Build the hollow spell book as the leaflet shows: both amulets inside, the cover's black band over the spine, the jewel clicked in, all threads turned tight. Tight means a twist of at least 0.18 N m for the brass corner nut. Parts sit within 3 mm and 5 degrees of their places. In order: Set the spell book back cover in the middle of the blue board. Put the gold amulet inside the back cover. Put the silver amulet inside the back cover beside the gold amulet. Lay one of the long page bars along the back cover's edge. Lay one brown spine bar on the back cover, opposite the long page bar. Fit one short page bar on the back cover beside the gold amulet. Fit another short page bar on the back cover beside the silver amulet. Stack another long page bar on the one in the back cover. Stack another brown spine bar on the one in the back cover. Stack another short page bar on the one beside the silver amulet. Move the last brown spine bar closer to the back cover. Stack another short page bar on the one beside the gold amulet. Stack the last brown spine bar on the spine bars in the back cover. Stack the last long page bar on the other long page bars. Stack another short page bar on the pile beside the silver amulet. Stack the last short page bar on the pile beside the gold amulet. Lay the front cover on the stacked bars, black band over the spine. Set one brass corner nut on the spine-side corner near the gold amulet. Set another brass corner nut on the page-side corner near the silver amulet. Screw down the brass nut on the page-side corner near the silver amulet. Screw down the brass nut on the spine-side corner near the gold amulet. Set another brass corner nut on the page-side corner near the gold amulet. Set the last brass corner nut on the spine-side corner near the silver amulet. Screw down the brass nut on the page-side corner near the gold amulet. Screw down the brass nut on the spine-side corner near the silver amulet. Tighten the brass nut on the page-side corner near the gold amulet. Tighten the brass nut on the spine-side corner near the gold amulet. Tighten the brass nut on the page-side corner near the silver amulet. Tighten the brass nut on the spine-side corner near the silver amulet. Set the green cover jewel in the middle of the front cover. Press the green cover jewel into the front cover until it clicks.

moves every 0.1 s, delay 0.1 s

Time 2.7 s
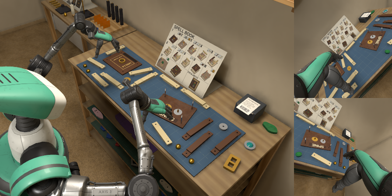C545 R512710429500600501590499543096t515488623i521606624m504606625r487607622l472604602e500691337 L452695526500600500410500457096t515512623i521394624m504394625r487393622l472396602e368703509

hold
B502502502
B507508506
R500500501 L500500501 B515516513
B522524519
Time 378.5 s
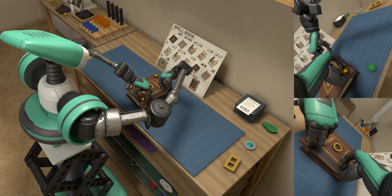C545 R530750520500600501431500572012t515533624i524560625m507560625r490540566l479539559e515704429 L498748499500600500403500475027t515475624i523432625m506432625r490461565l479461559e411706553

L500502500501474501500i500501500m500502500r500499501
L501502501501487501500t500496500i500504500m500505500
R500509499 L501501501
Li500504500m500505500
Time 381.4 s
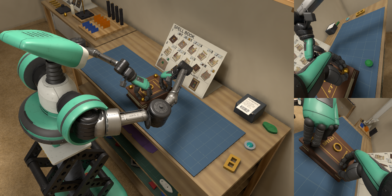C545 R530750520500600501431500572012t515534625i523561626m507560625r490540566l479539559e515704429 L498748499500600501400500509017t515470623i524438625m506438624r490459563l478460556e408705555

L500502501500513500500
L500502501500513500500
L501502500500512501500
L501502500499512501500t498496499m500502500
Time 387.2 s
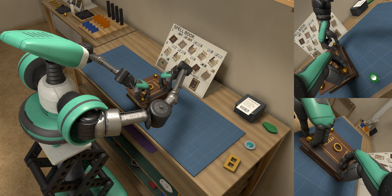C545 R530750520500600501431499572012t515534625i524562625m507560625r490540566l479539559e515704429 L498750499500600500416500446017t515469624i524437625m506437625r490460560l479460554e418710548

L501500501500509500500
Rt501496500i499500500 L501500501500511500500
R501509499t501497500i499500500 L501500500500512500500r500499498l500499499
L501500500500512500500
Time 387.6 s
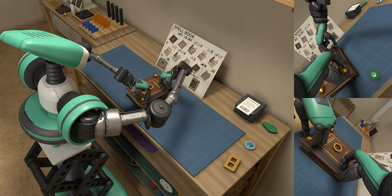C545 R530750520500600501431499572013t514533624i524561625m507560625r490540566l479539559e515704429 L498750499500600500410500457017t516469624i524437625m506438625r490459558l479460553e415709549

L501500500500512500500
L501500500500512500500t501477491r499499499l500499499
L501500500500512500500
Rt502499501 L501500500500512500500
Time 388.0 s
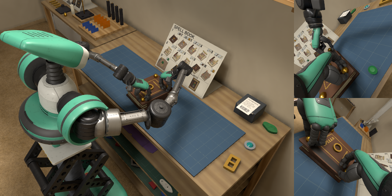C545 R530750520500600501431499572013t514532624i523560625m507560625r490540566l479539559e515704429 L498750499500600500404500473017t516469624i524437625m506438625r490458556l478459551e412709551

L501500500500513500500
L501500500499512500500
L501500500499512500500t501476491i497514495r500499500e494495504
L501500500500512500500t501473489i497516494m499511494
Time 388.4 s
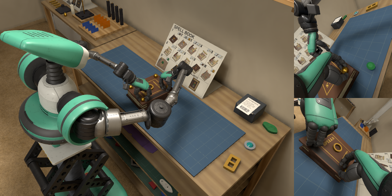C545 R530750520500600501431499572013t515533625i523561626m507560625r490540566l479539559e515704429 L498750499500600500400500491017t517469624i524437625m506438625r490458556l478458551e409709553

Rt502499500 L500500500500512500500t500469487i497518493m499513494
Ri501500500 L500500500500510500500t500468486i498519493m500513494
L501500500500507500500t499468486
L501500499500505501500t498468486
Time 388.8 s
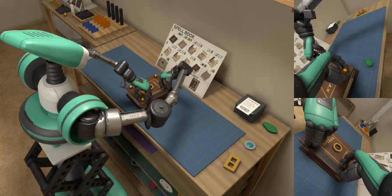C545 R530750520500600501431499572013t515532624i524560625m507560625r490540566l479539559e515704429 L498750500501600500400501506016t519469624i524436625m505440625r490457556l478458551e407707555

L500500499500505501500
L500500499500505500500
Rt501500500 L500500499500504500500
L501500499500504501500t496469486
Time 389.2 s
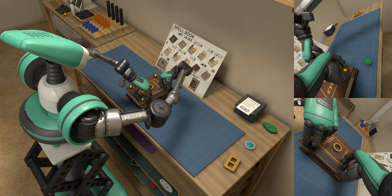C545 R530750520500600501431499572013t516532624i524560625m507560625r490540566l479539559e515704429 L498750500501600500401501513015t519468624i525437625m506439625r490457556l478458551e406707555

Rt501501500i499500500 L501500499500505501500
L501500499499505500500
Rt501501501 L500500499499504500500t494469486
Rt501501501 L501500500500500500500
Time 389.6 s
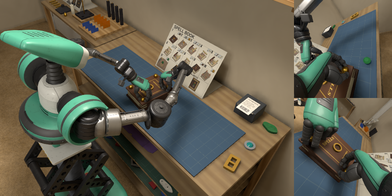C545 R530750520500600501431499572013t515532624i524560625m507560625r490540566l479539559e515704429 L498750500501600500402501518015t519468624i525437625m505439625r490457556l478458551e406707555

hold
Rt501501500
hold
Rt501500500
Lt493469486
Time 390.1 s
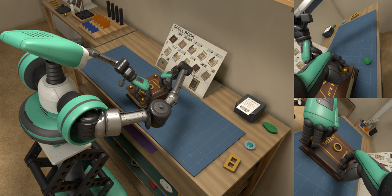C545 R530750520500600501431499572011t515534625i523561625m507560625r490540566l479539559e515704429 L498750500501600500402501517015t519468624i525437625m505439625r490457556l478458551e405707555

L501500500500502501500
Ri501499500 L501500500500505501500
Rt501500500 L501500500500506500500
L501500500500499500500
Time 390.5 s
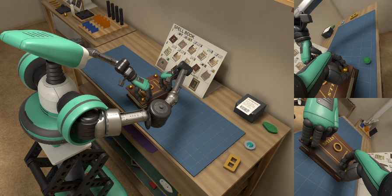C545 R530750520500600501431499572012t515534625i523560625m507560625r490540566l479539559e515704429 L498750500501600501402501520015t519468624i525437625m505439625r490457556l478458551e406707555

Lt492469486
hold
Rt499500500
hold
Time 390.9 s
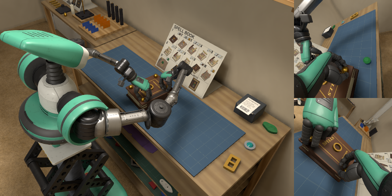C545 R530750520500600501431499572011t516534625i524560625m507560625r490540566l479539559e515704429 L498750500501600501402501518015t518468624i525437625m505439625r490457556l478458551e406707555

hold
Ri499501500
R500508498 Lt498481493i497512496m500507497
R500504499 L501500500500500501500t500497499i499502499m500501499
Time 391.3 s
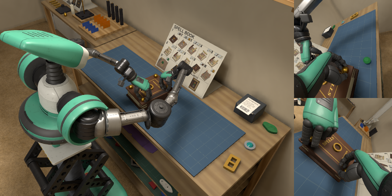C545 R530750520500600501431499572011t515533624i524560625m507560625r490540566l479539559e515704429 L498750500501600501402501518015t513468624i525437625m506439625r490457556l478458551e405707555

R501502499t500499500 L501501500500499500500t500501500i500499500m500499500
Ri500500501 L501501501500499500500t500501500i500499500m500498500
L500501501500499500500t500501500i500498500m500498500
Ri501500500 L500501501500498500500t500502500i500497500m500498500
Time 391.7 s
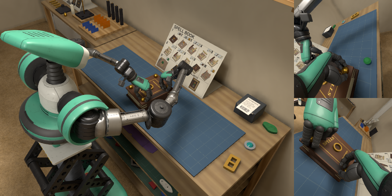C545 R530750520500600501431500572011t515534624i523560625m507560625r490540566l479539559e515704429 L498750500501600501401501517018t513470624i525436625m505438625r490457556l478458551e406707555

L500499501500499500500t501506500i499494500m500494500r500501502l500501502
L501492500500502500500t501507500i499494500m501495500r501503504l501502503
L500484504500504500500t502505500i499497500m501496500r500502506l501502505
L499477514t501501500i499500500r500501504
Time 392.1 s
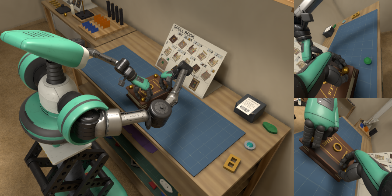C545 R530749520500600501431499572011t515534624i524560625m507560625r490540566l479539559e515704429 L498748500501600500401501517029t514475624i525430625m506432625r490459558l478459553e406706555

R500502500 L499478528500499501500i499502500
R500499500i500501500 L498487545500497501500r500500502l500500502
R499492499499501500500 L498497555499497501500r500500502
R498478496500504500500 L497500559499497500500r500500502l500500502
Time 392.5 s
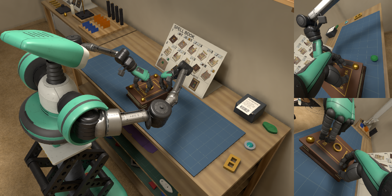C545 R530749520500600501431499572012t515533624i524560625m507560625r490540566l479539559e515704429 L498740511500600501401500517031t515477624i524431625m506431625r490460562l478461557e401703558

R497472491500511500500i500499500 L500500558500494500500t500499500r500500502e482496505
R495481484500520500500i500499500 L506500553500486500500r500500502l501500502e492494503
R492494478499527500500 L513500544500478501500
R491501476499530500500 L518500529500472501500
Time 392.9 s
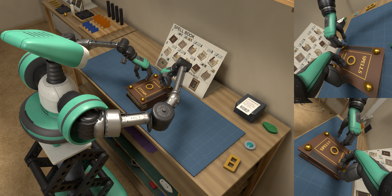C545 R529740516500600500444500583012t515533624i524560625m507560625r490540566l479539559e518701419 L498740536500600499400500506030t515476624i524431625m506431625r490460565l478461559e393701560

R490500477500531501500e504493455 L522499518501469500500
R488500479500531501500 L523499511501468500500
R482500482500530500500 L522500509501468500500
R471501489499530500500 L522500508501469499500
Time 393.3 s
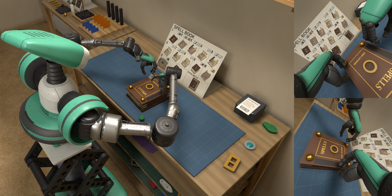C545 R526741507501600500480500598012t515533624i524560625m507560625r490540566l479539559e520699400 L506740545499600499405499469030t515476624i524431625m506431625r490460566l479461560e402700558

R461500496499530501500 L521500507501472499500
R451500504499529501500 L517501506501476500500e528495486
R448500508500527500500 L512504504501482500500
R451500509500524500500 L507507502501490500500
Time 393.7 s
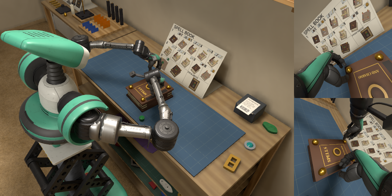C545 R513741504500600499524501597012t515533624i524560625m507560625r490540566l479539559e520698398 L514741549500600498427499432030t515476624i524431625m506431625r490460566l479461560e414699552

R461505508500519500500 L503508501
R477513505500511500500
R491518502500505501500
R498517500 L500500499
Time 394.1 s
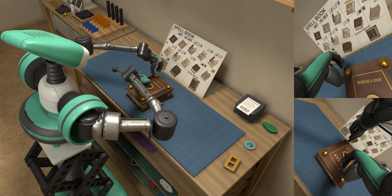C545 R493743508500600500554500584012t515533624i524560625m507560625r490540566l479539559e520701410 L517743550500600499436499423030t515476624i524431625m506431625r490460566l479461560e418700550

R500511499
R500505499
Re500496501
hold
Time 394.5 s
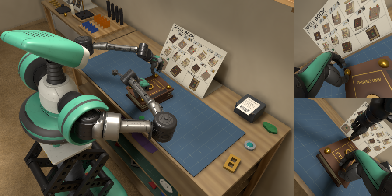C545 R493749507499600500555501584012t515533624i524560625m507560625r490540566l479539559e519703410 L517743550500600499436499423030t515476624i524431625m506431625r490460566l479461560e418700550

hold
hold
R500499500
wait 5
L499499499
hold
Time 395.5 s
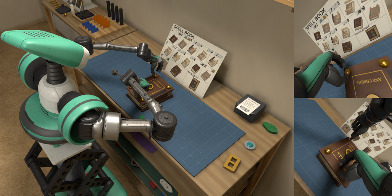C545 R493748508499600500555501584012t515533624i524560625m507560625r490540566l479539559e520702410 L517744550500600499436499423030t515476624i524431625m506431625r490460566l479461560e418700550

hold
hold
R500502500
R500505500
R500507500
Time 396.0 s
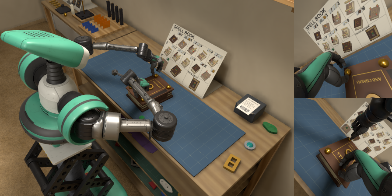C545 R493749508499600500555501584012t515533624i524560625m507560625r490540566l479539559e520702410 L517743550500600499436499423030t515476624i524431625m506431625r490460566l479461560e417700550

R499507499
R499507499499500500500t500501500
Ri500501500m499501500
hold
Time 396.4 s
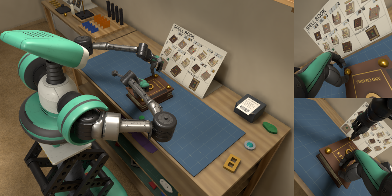C545 R493750508500600500555500584012t515533624i524559625m507560625r490540566l479539559e519703410 L517743549500600499436499423030t515476624i524431625m506431625r490460566l479461560e418700550

Ri500501501m499501501
R500507499i500501501m500501501
R500508499 L501501500500499500500
Rt501501500i500502501 L501504501500499499500
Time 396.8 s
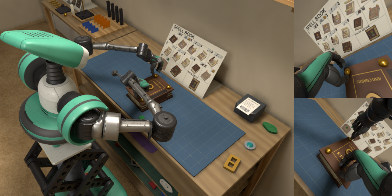C545 R493750508500600500555500584012t515533624i523559625m506560625r490540566l479539559e520703410 L517743549500600499436499423030t515476624i524431625m506431625r490460566l479461560e418700550

R500507499 L500507501500499499500
Ri500503501m501502501 L500510501
L501510500
R500507499 L501509500
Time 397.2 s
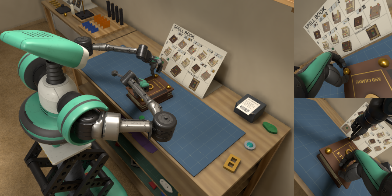C545 R493750508500600500555500584012t514533624i523559625m506560625r490540566l479539559e520703410 L517746549501600500437500422030t515476624i524431625m506431625r490460566l479461560e417701550

Ri501503501 L501506501t500497500i500505500m500504500
Ri501504501 Lm500505500
Rt501501500 L500501501t500497500i500505500m500505500
Rm500502501 Lt500497501m500503500
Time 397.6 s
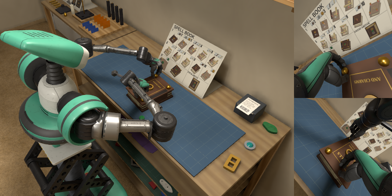C545 R493750508500600500555500584011t515533624i523559625m507560625r490540566l479539559e520703410 L517748550501600500437500422024t515474624i524435625m506434625r490460566l479461560e417703550

hold
Rt501500500i501504501 Lt500499499i500502499
Rm500502501 Lt500494498i499504499m500503499r500500498l500500498
Lt501490497i499506499m500505498r500500497
Li499506499m500505498l500500497
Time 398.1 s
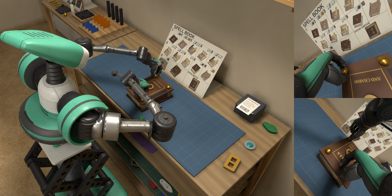C545 R493750508500600500555500584011t515534624i523560625m507560625r490540566l479539559e519703411 L517749550501600500437500422022t515473624i524436625m506436626r490460566l479461560e417703550

Ri501505501 Lt501489497i499507498m500506498r500500497
L501500500500502500500r500500497l501500498
L501500500500509500500r500500497l501499498
L500500500500521500500r500500497l501499498
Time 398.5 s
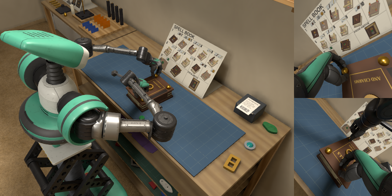C545 R493750508500600500555500584011t515534624i524560625m507560625r490540566l479539559e519703411 L517749550501600500435500424019t515471624i524438625m507437625r490460561l479461556e417703550

Rt501499501 L500500500500536501500l500500498
Rm499502502 L500500500500546501500r500499497l500500498e480499511
L500500500499549500500
Rt501498500 L500500501499548499500l500499498e493498504
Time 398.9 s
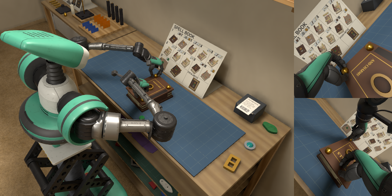C545 R493750508500600500555500584012t515534625i524561625m506560625r490540566l479539559e520703411 L517749549499600500405499469019t516471624i524437625m507437625r490459558l479460553e411703554

L501500501499546499500
R501507498i501503501 L501500501500545500500t499490498r499499499
Rm501503501 L501500501499547500500
Ri501502501 L501500501499548500500t498491498i499506498r500499499l500499499
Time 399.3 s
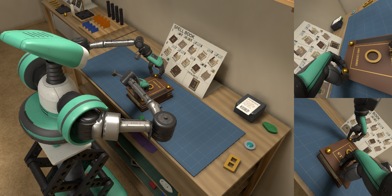C545 R493749508500600500555500584013t515533624i524561625m506560625r490540566l479539559e519703411 L517748550500600500407500536019t517471624i524437625m507437625r490459557l479459552e411704553

L501500501500540500500t499496499i500503499m500502499
L501500500500528500500t500499500i500501500m500501500r500501500l500501500
Ri500502501 L500500500500510500500t500501500i500499500m500499500r500501501l500501501
Rt499499500 L500500500500493500500i500498500m500498500
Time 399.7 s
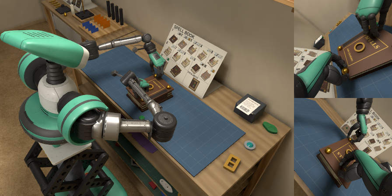C545 R493749508500600501555499584013t516533624i524561625m506560625r490540566l479539559e520703410 L517748549500600500436501576021t517473624i524437626m507437625r490459556l478459551e425702544

Ri500501501 L500500501500476501500t499501499i500497500m500497500e473505519
L500500501500461501500t500501499
Rt499500500 L500501500500454500500
Rt500501500i500502501 L500501499500454499500i500498500m500498500r500500501l501500501
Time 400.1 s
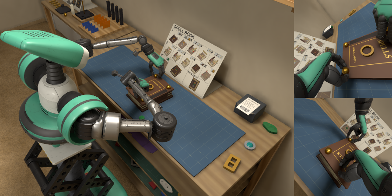C545 R493749508500600501555499584014t515532624i524560626m506561625r490540566l479539559e520703410 L517748550499600500414499551025t517474624i524434626m507434625r490459557l478459552e417704550

L500500499499454499500t499500501r500501504l500500503e483499509
L501500499499452499500l500501503e494508501
L501500500500450500500t498500501r500500506
Rm500501501 L502500500500449500500l500500502
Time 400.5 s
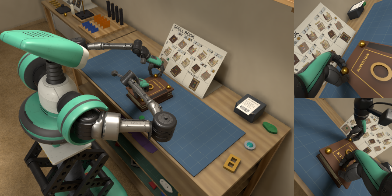C545 R493749508500600501555499584013t515533624i524560626m506561626r490540566l479539559e519703410 L517749549500600499403500476027t516474624i524432626m507432625r490460561l478460555e409705554

L501499501500452500500t499496500i500505500m500504500r500500504l501501504
L501499500501464500500t500496499i500502499m500502499
Ri500502500 L501500500501480500500t500498500i500502500m500501500l501501503
L501501501500499501500t500498500i500501500m500501500
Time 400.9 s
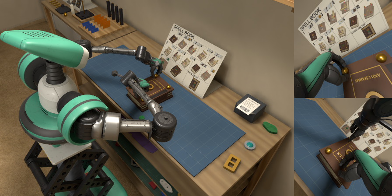C545 R493749508500600501555499584013t515533624i524560626m506561626r490540566l479539559e519703410 L517748549501600500433501426022t515472624i524435625m507434625r490460565l479461559e415706551

L500501501500516501500t500494499i499503500m500503500l500499500
Rm500501501 L500501501500534501500t501490497i499505498m499505498r500500497l500500498
L500501501500546501500t501488497i499506499m499505498l501500497
L500500501499550500500t500489497r500500497l501500497e485499508
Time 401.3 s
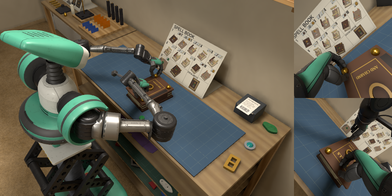C545 R493749508500600501555499584013t515533624i524561625m506561625r490540566l479539559e519703410 L517749549500600500418500443020t516471624i523436625m506436625r490460565l479461559e413706552

L500500501499550500500m500505498r500500497
Rm500500501 L501500501500549500500t499490497i499506498r500500497l500500498
L501500501499548500500r500500497l500500498
L501500501499548500500
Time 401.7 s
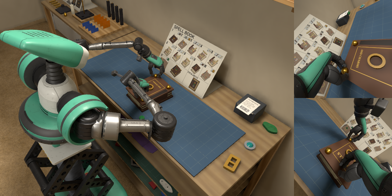C545 R493749508500600501555499584013t515533624i524560625m506561625r490540566l479539559e519703410 L517749549499600500401499512019t516470624i524437626m506436625r490460561l479461556e410706553

L502500501499549499500t498491498i499505499m500504499r500500498l500500498
L502500501499540499500t499496499i500502499m500502499r500500499l501500500
L501499500499527499500t500501500i499500500m500499500r500500501l500500501
L501500500500515500500t500501500i500499500
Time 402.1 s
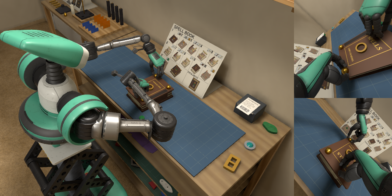C545 R493749508500600500555499584013t515533624i523560625m506561625r490540566l479539559e519703410 L517749550500600500432500573020t517471624i524436625m506436625r491460559l479461554e423705545

R500508499 Lt500502500i500499500m500498500
L500500500i500499500m500498500
R500507498t500501500 Lm500499500
Li500499500m500499500
